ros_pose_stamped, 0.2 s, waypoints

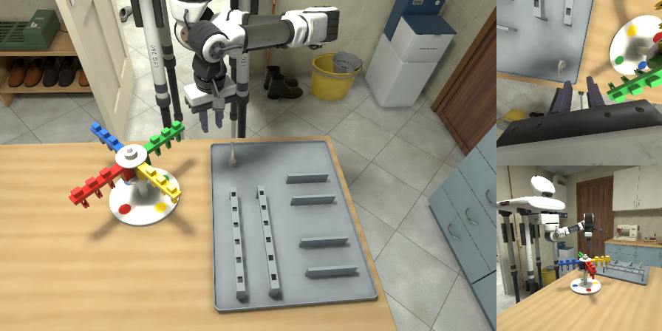R 568 34 196, 1 -1 -100, 41 -91 1, 28. Base. Camera 1158 36 761, -62 11 -78, 10 99 5
pose: {position: {x: 0.5680, y: 0.0337, z: 0.1955}, orientation: {x: 0.978, y: 0.207, z: 0.005, w: 0.004}}
gripper: {position: 0.0278}
base: {forward: 0.0000, left: 0.0000, turn_left: 0.000}

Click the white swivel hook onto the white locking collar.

pose: {position: {x: 0.5587, y: 0.0574, z: 0.1834}, orientation: {x: 0.992, y: 0.125, z: 0.007, w: -0.002}}
base: {forward: 0.0000, left: 0.0001, turn_left: 0.000}
